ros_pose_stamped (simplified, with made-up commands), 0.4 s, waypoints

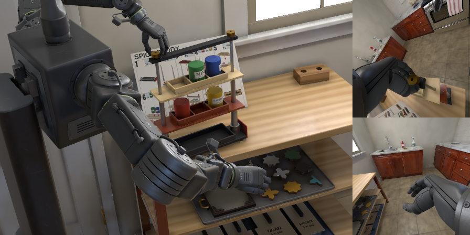R 371 -330 303, 46 54 -71, 77 -64 0, 24, tips 13 21 104, 18 58 106, 3 58 105, -11 58 103, -23 60 91. L 441 253 420, -1 2 -100, -57 82 2, 22, tips 13 -23 104, 17 -59 105, 3 -57 105, -11 -52 102, -23 -54 92. Base. Camera -359 -1280 1234, 41 74 -52, 84 -53 -9
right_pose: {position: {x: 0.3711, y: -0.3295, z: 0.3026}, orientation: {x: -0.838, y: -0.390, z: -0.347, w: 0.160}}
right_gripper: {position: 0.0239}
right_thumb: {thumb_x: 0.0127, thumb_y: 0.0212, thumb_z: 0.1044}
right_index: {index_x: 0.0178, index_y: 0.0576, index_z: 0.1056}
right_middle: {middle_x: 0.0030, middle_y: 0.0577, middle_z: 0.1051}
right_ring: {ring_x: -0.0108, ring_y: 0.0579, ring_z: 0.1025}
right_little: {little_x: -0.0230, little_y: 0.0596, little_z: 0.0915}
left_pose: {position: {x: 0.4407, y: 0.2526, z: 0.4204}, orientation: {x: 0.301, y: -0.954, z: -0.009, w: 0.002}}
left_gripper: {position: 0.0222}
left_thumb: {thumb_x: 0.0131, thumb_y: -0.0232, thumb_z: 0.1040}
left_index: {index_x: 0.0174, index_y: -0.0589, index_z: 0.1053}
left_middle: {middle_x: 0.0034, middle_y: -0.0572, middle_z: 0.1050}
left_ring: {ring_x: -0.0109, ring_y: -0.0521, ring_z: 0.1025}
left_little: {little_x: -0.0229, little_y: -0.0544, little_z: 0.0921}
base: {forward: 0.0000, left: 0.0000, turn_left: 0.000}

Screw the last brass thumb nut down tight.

right_pose: {position: {x: 0.3711, y: -0.3299, z: 0.3025}, orientation: {x: -0.838, y: -0.390, z: -0.347, w: 0.160}}
left_pose: {position: {x: 0.4407, y: 0.2513, z: 0.4210}, orientation: {x: -0.114, y: -0.994, z: -0.002, w: 0.001}}
left_gripper: {position: 0.0073}
left_thumb: {thumb_x: 0.0150, thumb_y: -0.0440, thumb_z: 0.0970}
left_index: {index_x: 0.0168, index_y: -0.0441, index_z: 0.1012}
left_middle: {middle_x: 0.0032, middle_y: -0.0512, middle_z: 0.1027}
left_ring: {ring_x: -0.0109, ring_y: -0.0520, ring_z: 0.1025}
left_little: {little_x: -0.0229, little_y: -0.0543, little_z: 0.0922}
base: {forward: -0.0001, left: 0.0000, turn_left: 0.000}
